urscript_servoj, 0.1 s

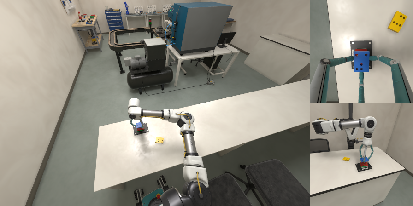R joints 98 31 -82 98 93 -99 -73, 627 -94 93, 0 -1 -100, -77 63 -1, 55, tips 0 -33 199, 29 17 200, -29 17 199. Torso joints 269. Camera 144 -38 945, 59 -26 -76, -41 -91 0
servoj([1.7188, 0.5456, -1.4302, 1.7179, 1.6200, -1.7359, -1.2781])
rq_move(175)
set_thumb([0.000, -0.033, 0.199])
set_index([0.029, 0.017, 0.200])
set_middle([-0.029, 0.017, 0.199])
set_torso([0.269])

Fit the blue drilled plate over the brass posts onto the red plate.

servoj([1.7122, 0.5453, -1.4333, 1.7180, 1.6127, -1.7301, -1.2777])
rq_move(197)
set_thumb([0.000, -0.024, 0.198])
set_index([0.017, 0.010, 0.197])
set_middle([-0.018, 0.011, 0.197])
